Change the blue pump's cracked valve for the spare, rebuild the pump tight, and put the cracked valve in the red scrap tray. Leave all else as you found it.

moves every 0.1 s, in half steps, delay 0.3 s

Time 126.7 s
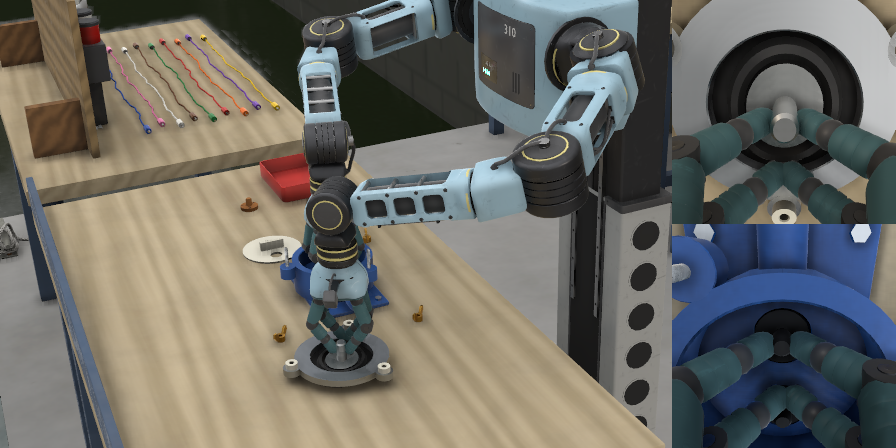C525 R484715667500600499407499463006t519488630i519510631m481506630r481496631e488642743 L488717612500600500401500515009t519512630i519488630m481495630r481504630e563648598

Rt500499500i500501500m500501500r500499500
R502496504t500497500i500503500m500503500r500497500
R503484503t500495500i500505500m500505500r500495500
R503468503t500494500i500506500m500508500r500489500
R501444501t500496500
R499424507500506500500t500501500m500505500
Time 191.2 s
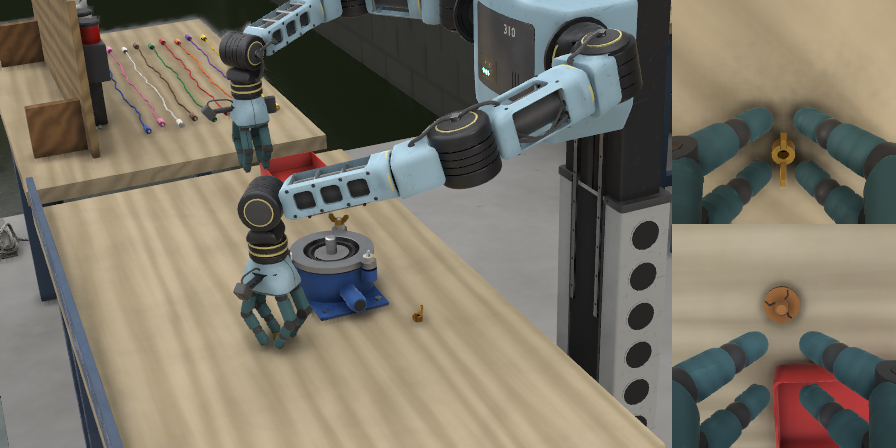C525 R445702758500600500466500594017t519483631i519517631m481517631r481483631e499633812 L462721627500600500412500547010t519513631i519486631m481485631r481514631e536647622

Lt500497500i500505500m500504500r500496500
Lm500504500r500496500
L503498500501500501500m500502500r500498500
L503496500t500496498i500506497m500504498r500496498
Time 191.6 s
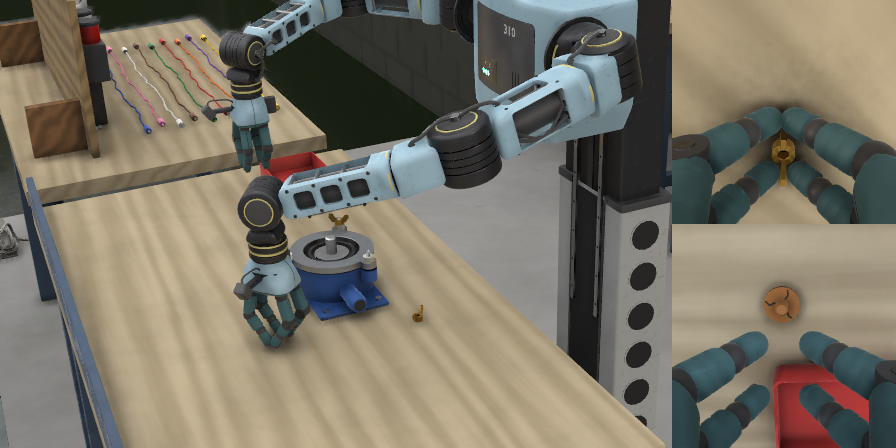C525 R445702758500600500466500594017t519483631i519517631m481517631r481483631e499633812 L462721627500600500412500547000t519506631i519492632m481490631r481509631e536647622

L503486500
L504474501501498501500i500506497m500504498r500496498
L504454501500486500500m500504498
L504436501500470500500
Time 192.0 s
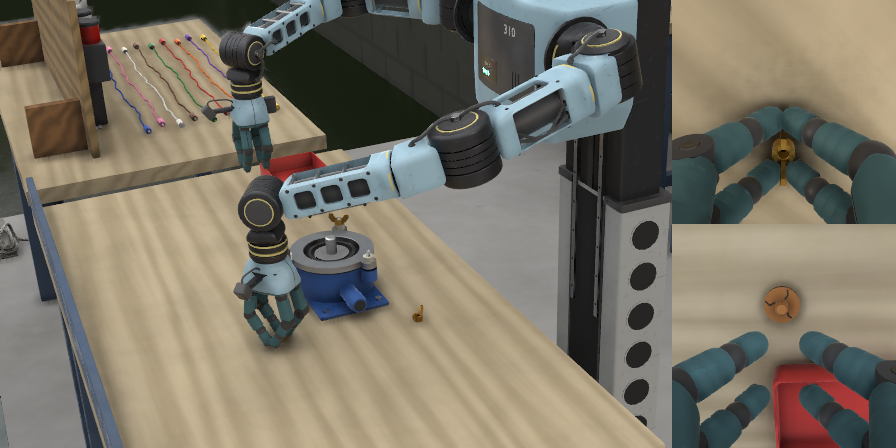C525 R445702758500600500466500594017t519483631i519517631m481517631r481483631e499633812 L462721627500600500412500547000t519505631i519493632m481491631r481508631e537647622

L506414505500452500500
L506400517500440500500
L508392541500426500500t500497498i500505497
L512396569500418500500
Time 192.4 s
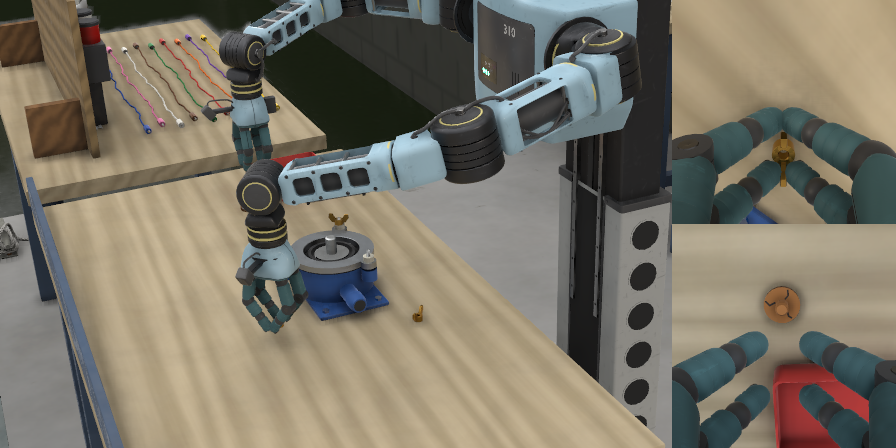C525 R445702758500600500466500594017t519483631i519517631m481517631r481483631e499633812 L462713627499600500408499538000t519505631i519493631m481491631r481508631e537644619

L517424599500414500500
L519458617501416499500t500498499i500505498
L519486620501424499500
L518498610501432499500
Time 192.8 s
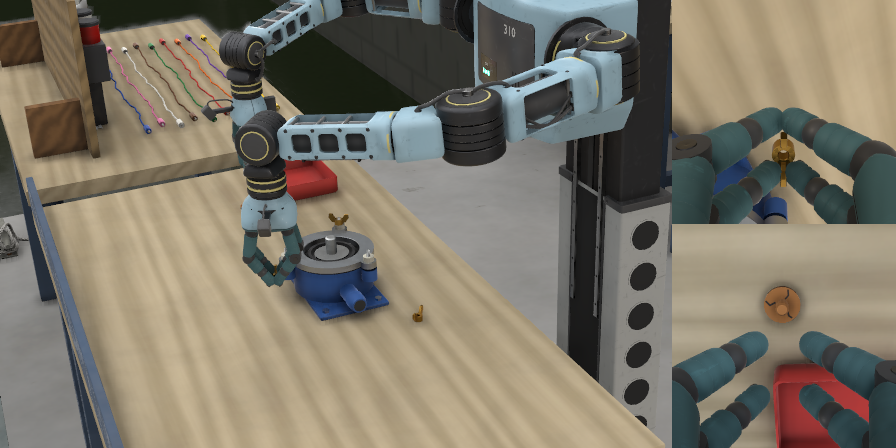C525 R445702758500600500466500594017t519483631i519517631m481517631r481483631e499633812 L463696635499600500400499496000t519505631i519493631m481491631r481508631e538637616

L516506589501446499500e480500533
L513512567501458499500i500504498e485500527
L508518541500474500500
L505520518
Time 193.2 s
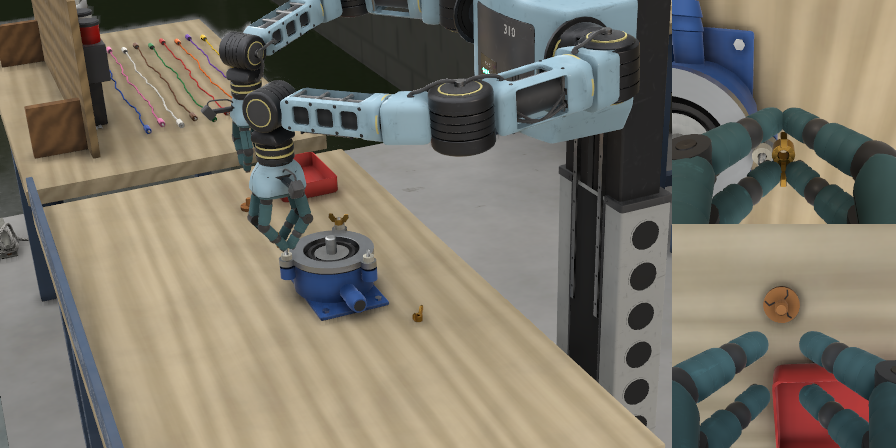C525 R445702758500600500466500594017t519483631i519517631m481517631r481483631e499633812 L465693654499600499411499454000t519505631i519493631m481491631r481508631e536635620

L504516504
Lt500498499
hold
hold
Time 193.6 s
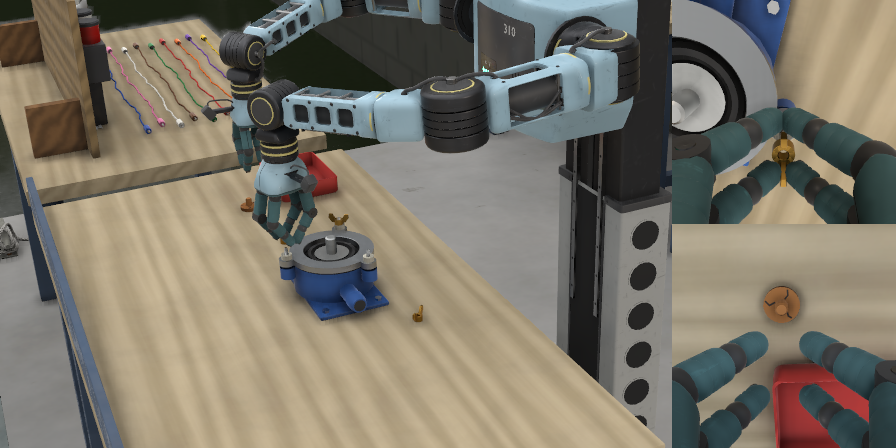C525 R445702758500600500466500594017t519483631i519517631m481517631r481483631e499633812 L466696661500600499419499441000t519505631i519493631m481491631r481508631e533635624

hold
L503500497503500500500
L503504497
L503508497503500500500
L504510498
L504514498
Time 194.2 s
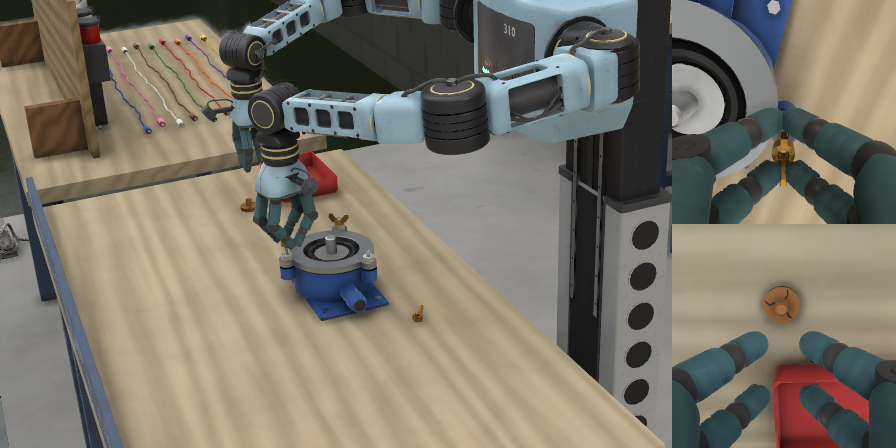C525 R445702758500600500466500594017t519483631i519517631m481517631r481483631e499633812 L466697661500600500419500441000t519506631i519493631m481491631r481508631e534636624

L503514500500508500500
L500510497500546500500
L496504496500590500500
L496500496501624501500
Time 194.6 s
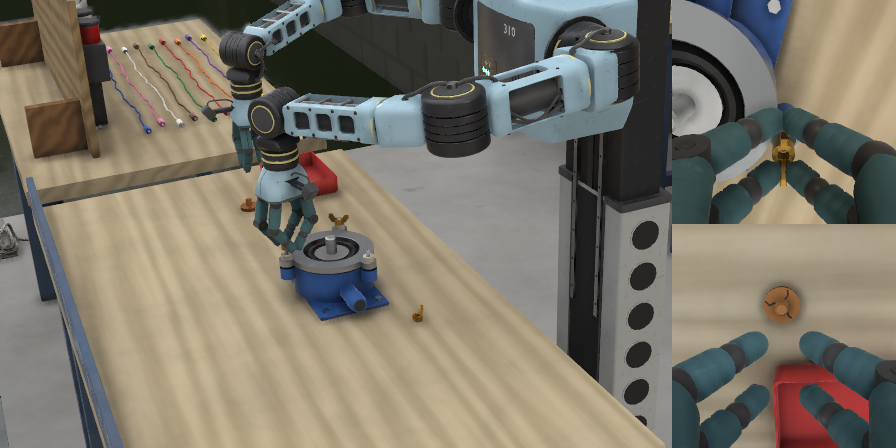C525 R445702758500600500466500594017t519483631i519517631m481517631r481483631e499633812 L466699661500600500419500441000t519506631i519493631m481491631r481508631e534637624

L494500497501638501500t500499499i500503498
L496498499501642501500
L496498502500642500500
L497498503500642500500t500498499
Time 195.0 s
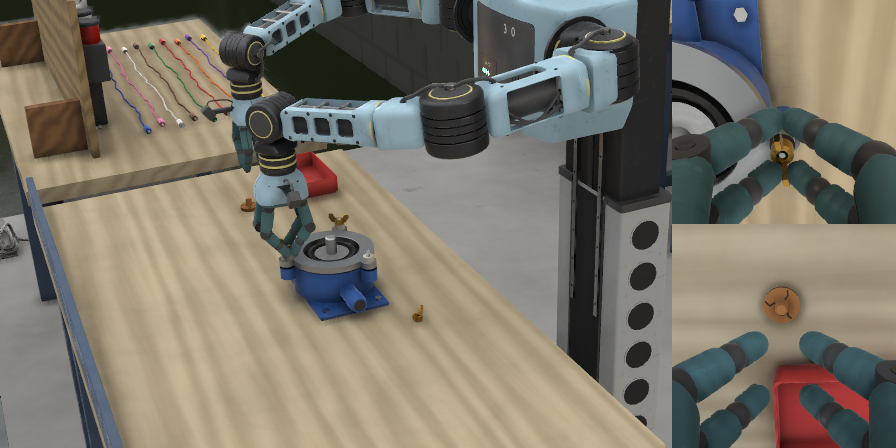C525 R445702758500600500466500594017t519483631i519517631m481517631r481483631e499633812 L465700660500600501402500478000t519506631i519493631m481492630r481509631e533637624

L496500504499644501500
L499500504500644503500
L500498506501644501500
L502498507500642500500
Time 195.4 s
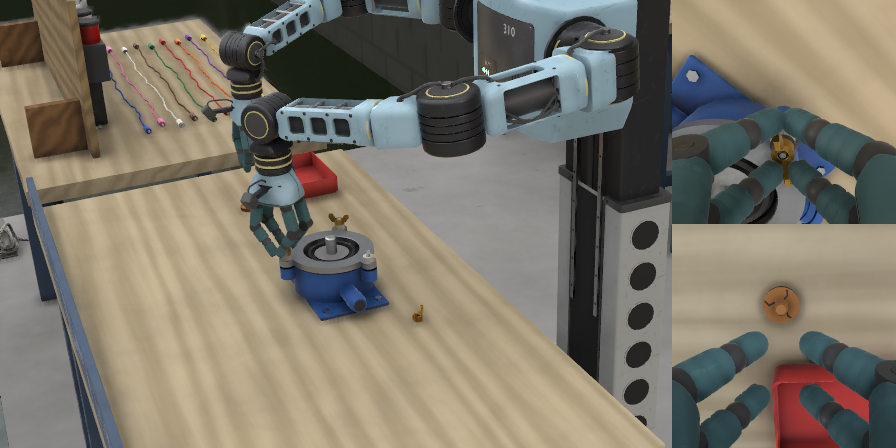C525 R445702758500600500467500594017t519483631i519517631m481517631r481483631e499633812 L464700661501600501418501557000t519506630i519493630m481492630r481510631e532637626

L503498506500642500500
L504500507500642500500
L506498505500644500500i500504499
L509498505500644500500
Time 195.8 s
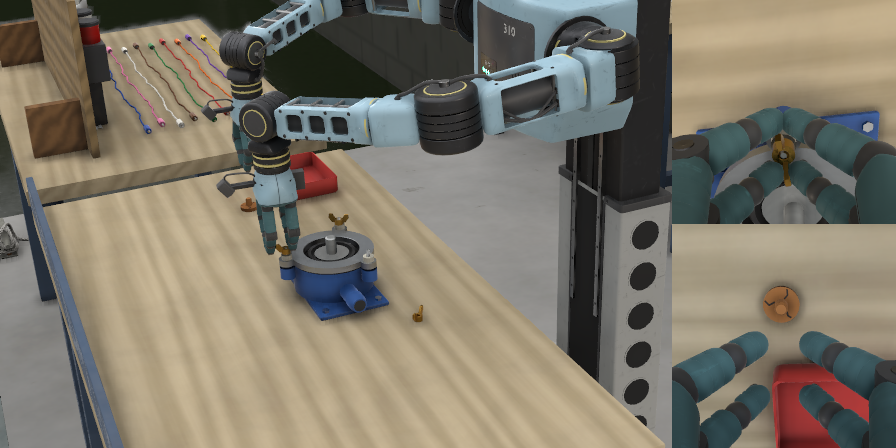C525 R445702758500600500466500594017t519483631i519517631m481517631r481483631e499633812 L463700662501600500497500600000t519506630i519493630m481493630r481510631e531637628

L509498503501644501500
L510500501501642501500
L511500500501642501500
L511498500500642500500
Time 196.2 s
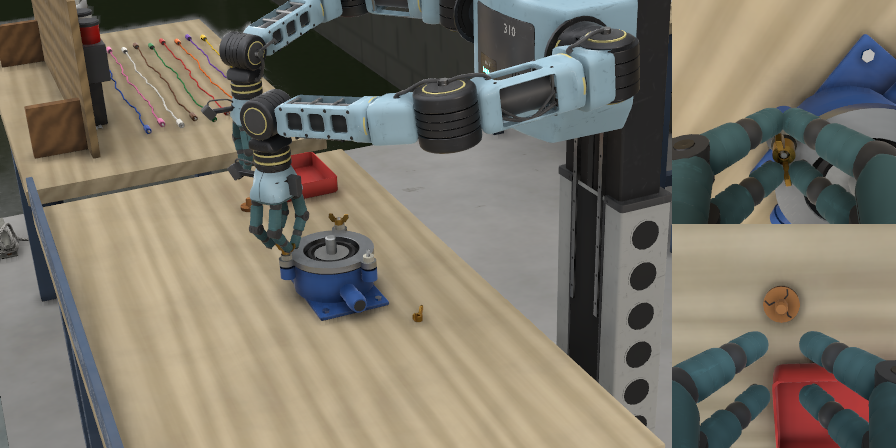C525 R445702758500600500466500594017t519483631i519517631m481517631r481483631e499633812 L464700664501600499572500569000t519506630i519493630m481493630r481510631e531637628

L511498497500636500500
L508498497500598500500
hold
hold
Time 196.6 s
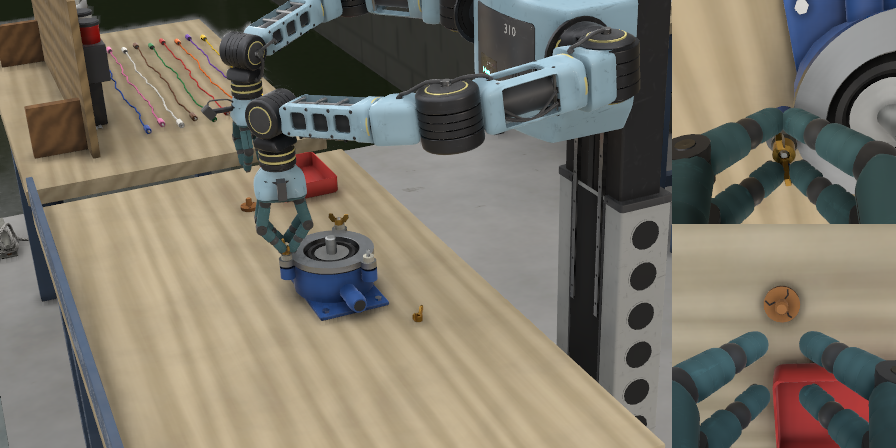C525 R445701758500600500466500594017t519483631i519517631m481517631r481483631e499633812 L465700664500600500600500504000t519506630i519493630m481493630r481510631e532637627

hold
hold
Li500503499
Lt500502500i500499499m500499500r500497498
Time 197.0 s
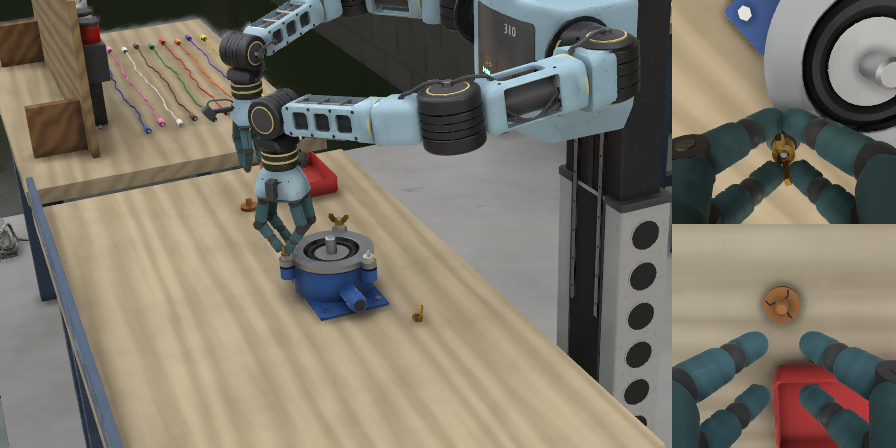C525 R445702758500600500466500594017t519483631i519517631m481517631r481483631e499633812 L466700664500600500593500462000t519506630i519493630m481493630r481510631e532637626

Lt500509501i500492500m500493501r500503499
Lt500513501i500488501m500490501r500507500
Lm500491501r500507500
hold
hold
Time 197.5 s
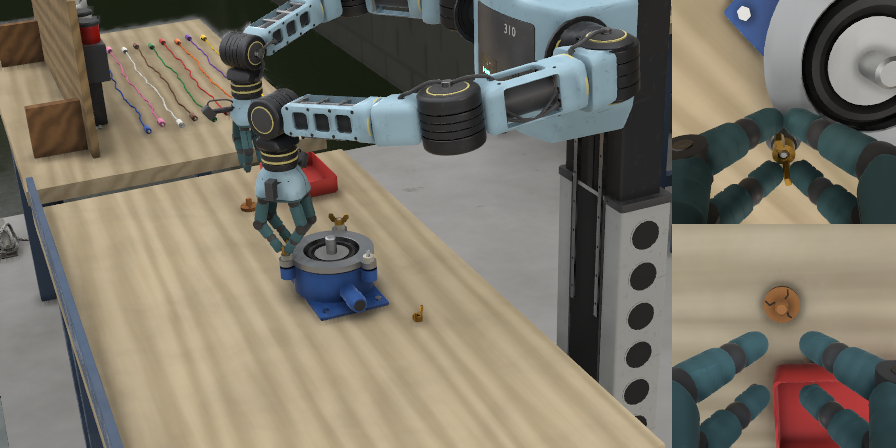C525 R445702758500600500466500594017t519483631i519517631m481517631r481483631e499633812 L466700664500600500593500462002t519509630i519491630m481491630r481511631e532637626

Li500499500
L501498499500492500500
L500490497500452500500t500499500
L497482497500404500500i500501500
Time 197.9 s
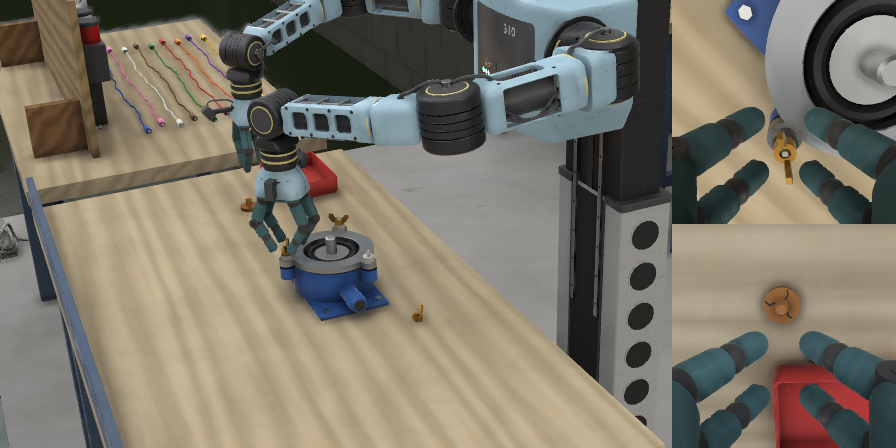C525 R445702758500600500466500594017t519483631i519517631m481517631r481483631e499633812 L466700664500600500593500463022t519519631i519481631m481483631r481518631e532637626

L496478499500368500500
L494478497500354500500
L494484497499352501500
L494488495499350501500
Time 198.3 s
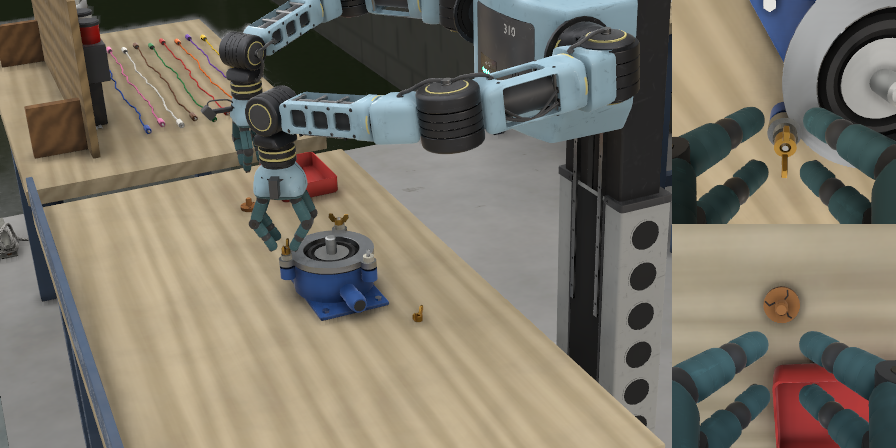C525 R445702758500600500466500594017t519483631i519517631m481517631r481483631e499633812 L465698664500600500600500495021t519519631i519481631m481482631r481518631e532636627

L496494493500350500500
L495496490500348500500
L497498489500350500500
L498498487500350500500
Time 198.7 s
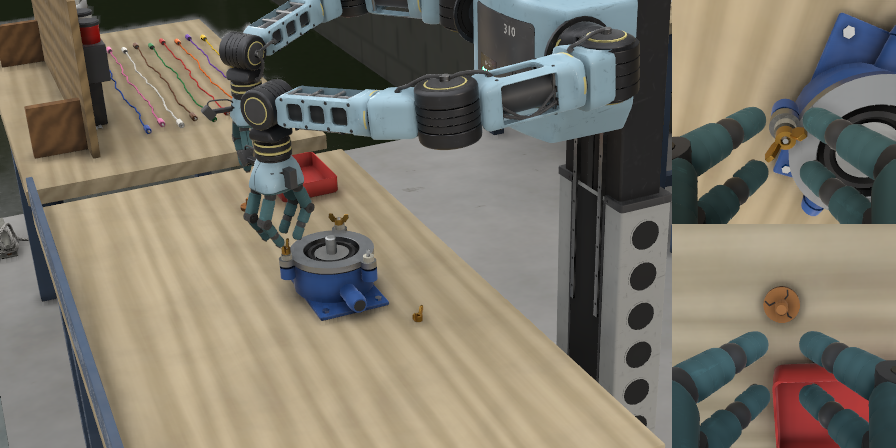C525 R445702758500600500466500594017t519483631i519517631m481517631r481483631e499633812 L464696664500600499569500573021t519518631i519482631m481482631r481518631e531635628

L501500487500350500500
L505500486500348500500
L508500486500348500500
L511498486500350500500
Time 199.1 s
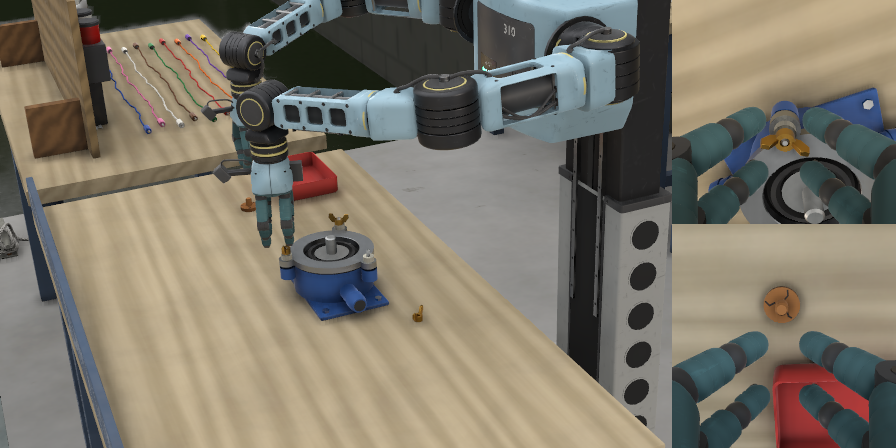C525 R445702758500600500466500594017t519483631i519517631m481517631r481483631e499633812 L462696662501600500477500597021t519518631i519482631m481482631r481518631e531636628

L515498487499350499500
L518498490499350499500e509492484
L520500494499350499500
L521500498500348500500
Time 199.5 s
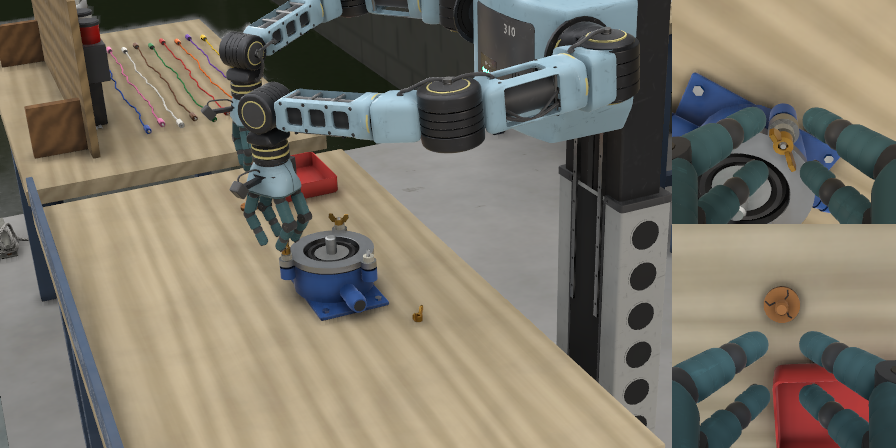C525 R445702758500600500466500594017t519483631i519517631m481517631r481483631e499633812 L464696659500600501410500544021t519518631i519482631m481482631r481518631e533636625

L523498502500348500500
L521498506500348500500
L520498511500350500500
L517498514500350500500
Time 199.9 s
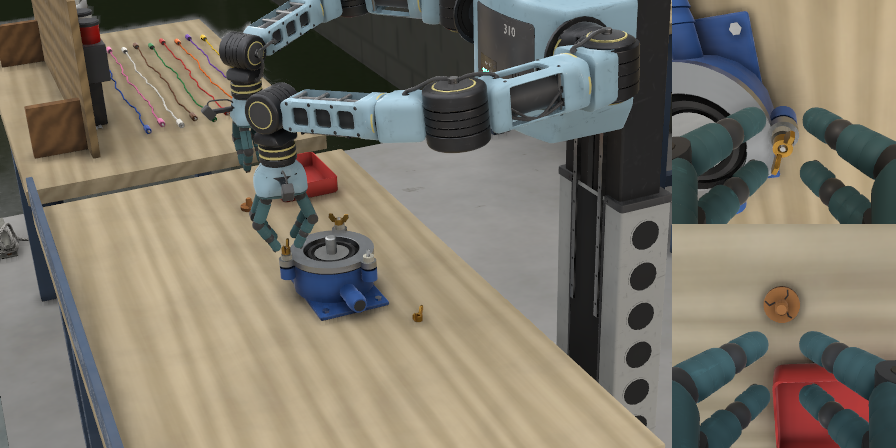C525 R445702758500600500466500594017t519483631i519517631m481517631r481483631e499633812 L467696659500600501409500459021t519518631i519482631m481482631r481518631e534635622

L513498518501350499500
L511500521501350499500
L504508523501348499500
L499516521500356500500
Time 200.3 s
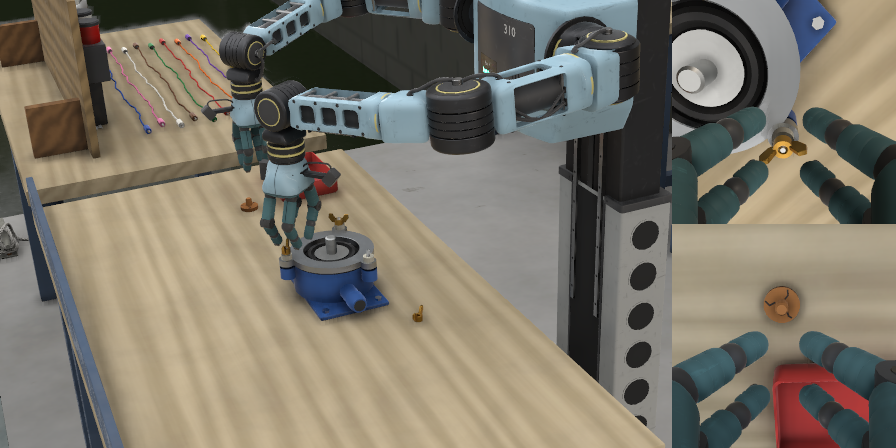C525 R445702758500600500466500594017t519483631i519517631m481517631r481483631e499633812 L469696661499600500474500403021t519518631i519482631m481482631r481518631e535635621

L498522514500398500500
L500522506500454500500
L505516494501530501500
L509508484501592501500
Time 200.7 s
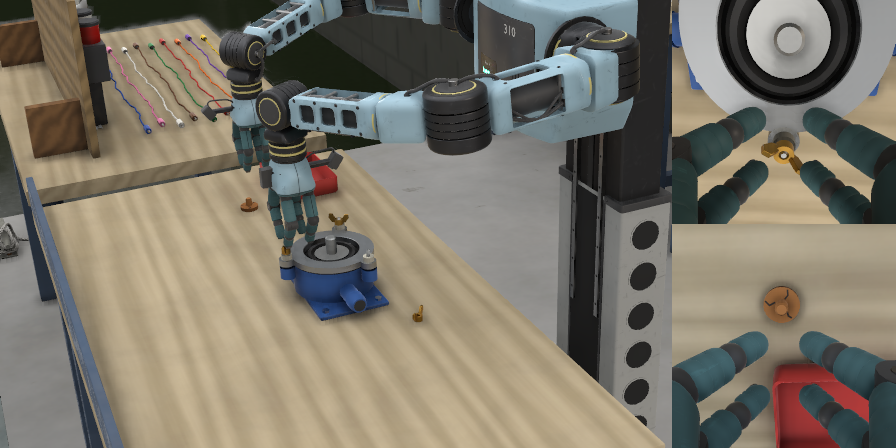C525 R445702758500600500466500594017t519483631i519517631m481517631r481483631e499633812 L469698665500600500552500415021t519518631i519482631m481482631r481518631e534636623

L508502477501632501500
L505500474500648500500
L499498475499650501500
L495498476499650501500
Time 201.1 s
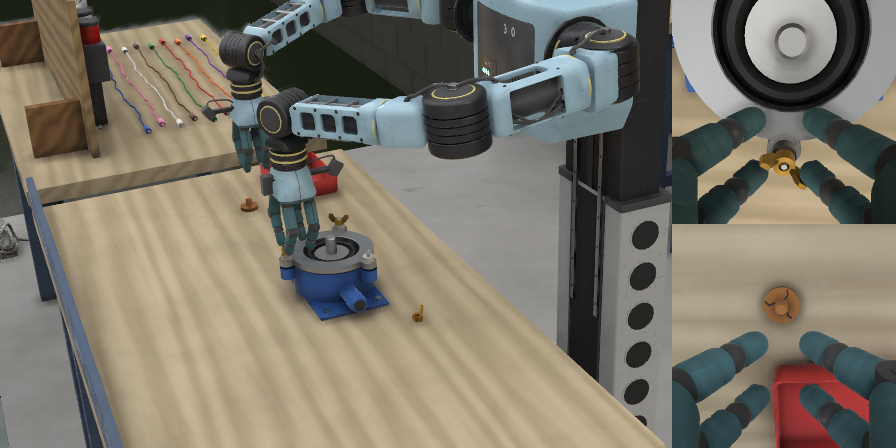C525 R445702758500600500466500594017t519483631i519517631m481517631r481483631e499633812 L469700664499600500530500405021t519518631i519482631m481482631r481518631e534637623

L489498479500652500500r500499500
L487500482500652500500
L483500486500652500500
L481500491501652501500
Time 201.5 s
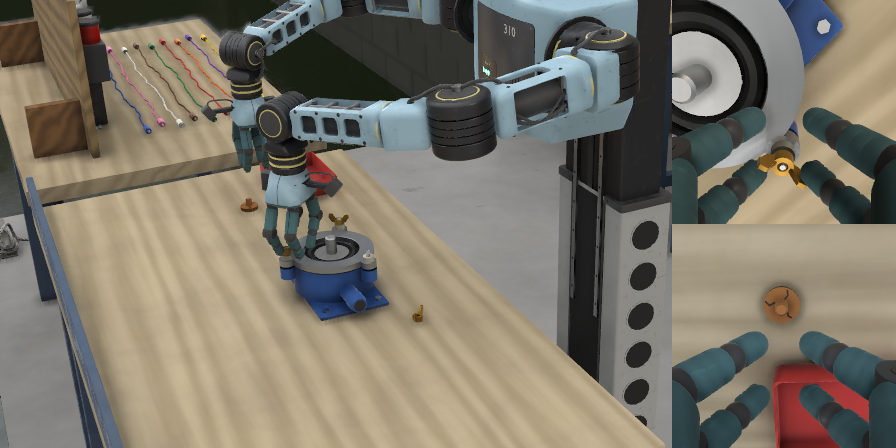C525 R445702758500600500466500594017t519483631i519517631m481517631r481483631e499633812 L469700660500600501446500416021t519518631i519482631m481482631r481518631e535637621

L479498496501652501500
L480500501500652503500
L480500506500652503500
L483500512500652503500m500501499
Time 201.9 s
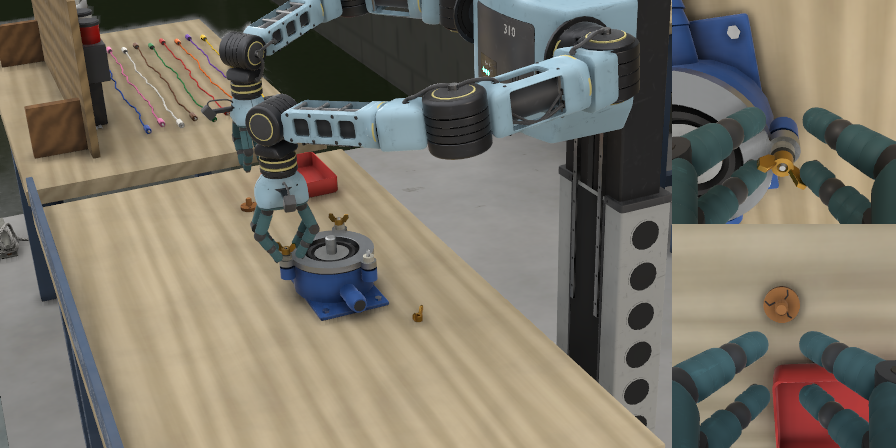C525 R445702758500600500466500594017t519483631i519517631m481517631r481483631e499633812 L465700658501600501400501500021t519518631i519482631m481481631r481518631e534637624

L486498515499652501500
L491498519499652501500
L495498520499652501500m500501500
L499498521501650501500
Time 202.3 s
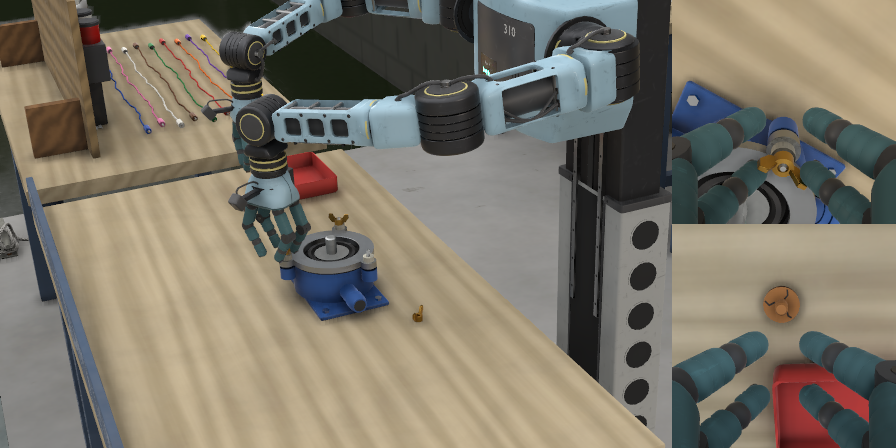C525 R445702758500600500466500594017t519483631i519517631m481517631r481483631e499633812 L462700659501600501428500570021t519518631i519482631m481482631r481518631e532637627

L505500521501650501500m500501500
L509500522501652501500
L515500519500652500500r500498499
L517498516500652500500
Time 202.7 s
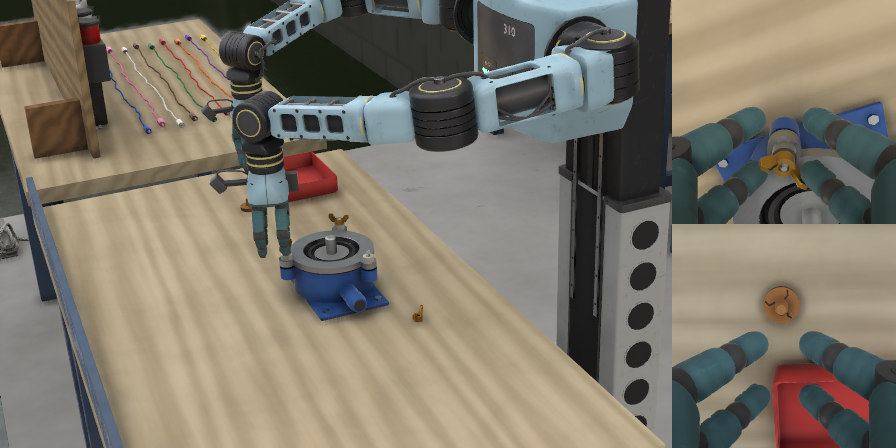C525 R445702758500600500466500594017t519483631i519517631m481517631r481483631e499633812 L461700663501600500519500598021t519518631i519482631m481482631r481519631e530637631

L522498512500652500500
L526498508500652500500
L528500502500652500500
L527500498501642499500
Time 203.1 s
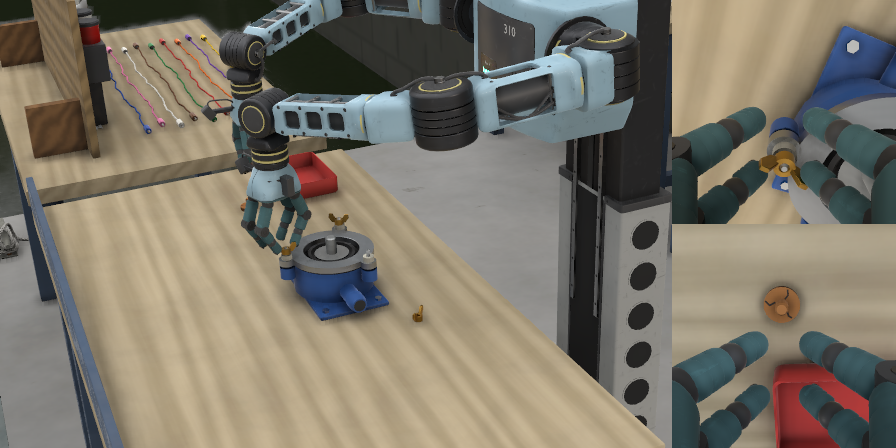C525 R445702758500600500466500594017t519483631i519517631m481517631r481483631e499633812 L463700666500600499588501547021t519518631i519482631m481482631r481519631e530637631

L520498497501602499500
L511498497r500498500
Lr500498500
L503500500500504500500
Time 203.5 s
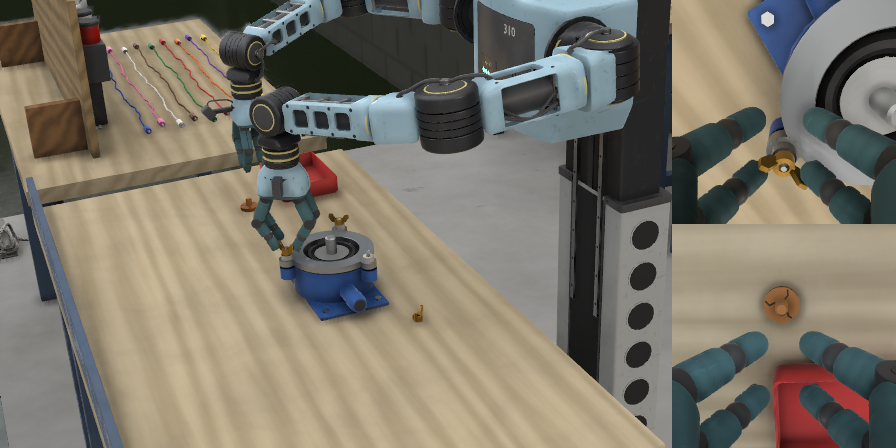C525 R445702758500600500466500594017t519483631i519517631m481517631r481483631e499633812 L466700667499600499597500475021t519518631i519482631m481482631r481518631e532637627

hold
hold
L494490500500450500500
L486482500500400500500
L479476499500362500500r500498499
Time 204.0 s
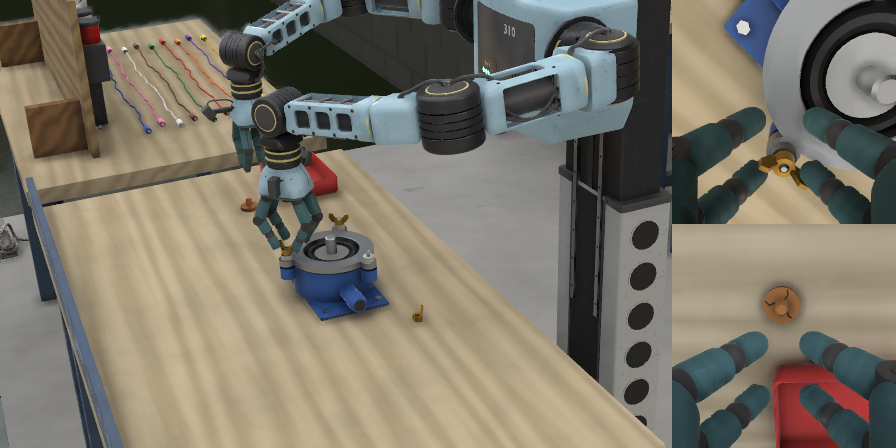C525 R445702758500600500466500594017t519483631i519517631m481517631r481483631e499633812 L467700667500600499592500461021t519518631i519482631m481482631r481518631e532637626

L479478496500350500500r500500499
L481484491500348500500m500499500r500501500
L484490485499348501500
L488494481499348501500
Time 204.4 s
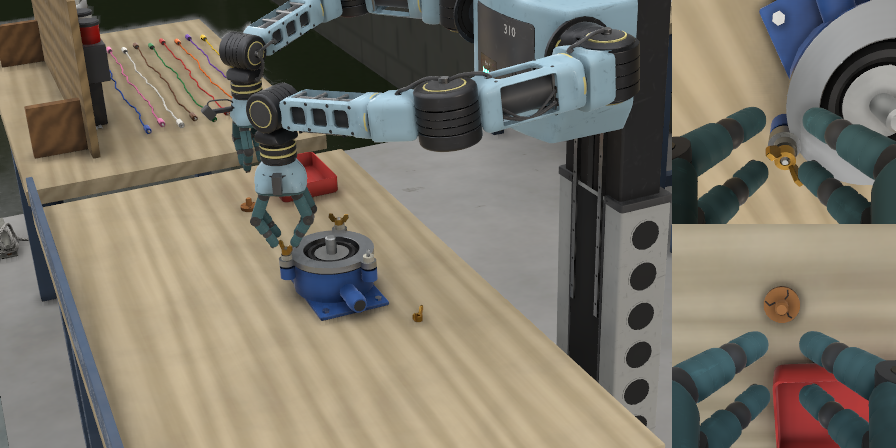C525 R445702758500600500466500594017t519483631i519517631m481517631r481483631e499633812 L465698667500600499600500504021t519518631i519482631m481482631r481517631e531636629

L491496478499346501500
L495498476500346500500
L501498476500346500500
L508498474500346500500
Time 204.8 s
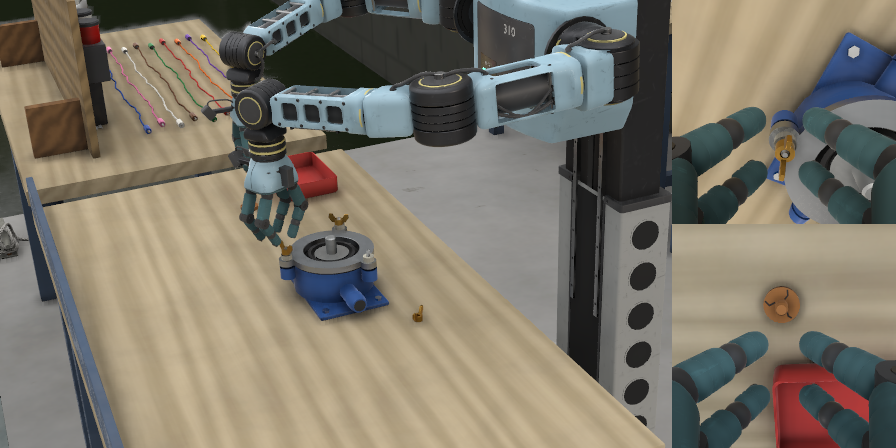C525 R445702758500600500466500594017t519483631i519517631m481517631r481483631e499633812 L461696665501600499551500586021t519518631i519482631m481482631r481517631e530635631

L512498476499346501500
L518500478499348501500e508494477
L522500482500348500500
L524506487500346500500
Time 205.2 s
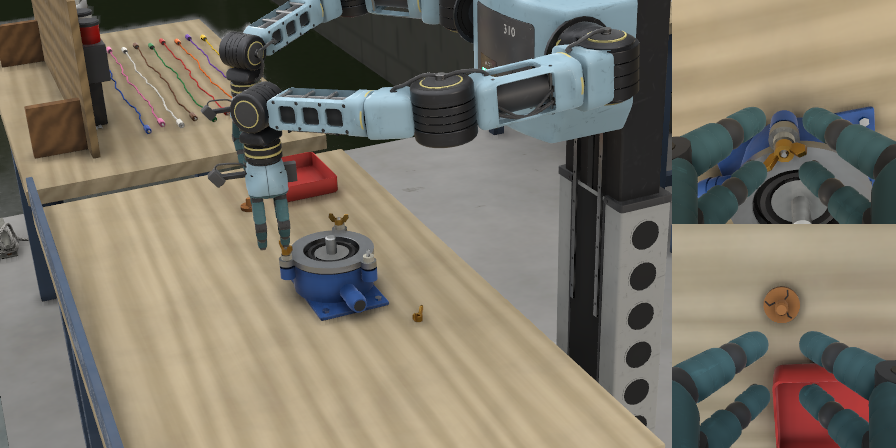C525 R445702758500600500466500594017t519483631i519517631m481517631r481483631e499633812 L460696661501600500475500597021t519518631i519482631m481482631r481518631e530636630

L525514491500354500500
L518522495500396500500
L511524497501452499500
L497516500501530499500
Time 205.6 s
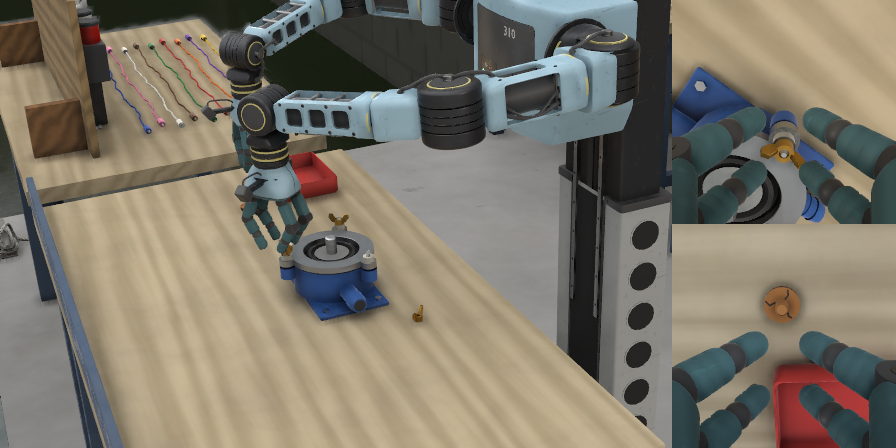C525 R445702758500600500466500594017t519483631i519517631m481517631r481483631e499634812 L464697658500600501405500530021t519518631i519482631m481481631r481518631e533635624

L487508502500594500500
L482502508500634500500
L483500512500650500500
L485498516500652500500m500501500
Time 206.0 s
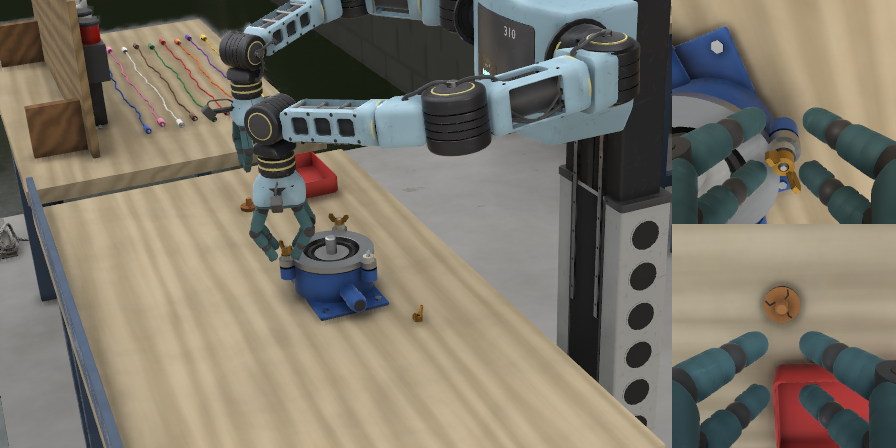C525 R445701758500600500466500594017t519483631i519517631m481517631r481483631e499634812 L465700658501600501401500510021t519518631i519482631m481481631r481518631e533636625

L489498517501654501500
L494498521501654501500
L499500521501654501500
L505500524500654503500m500501500
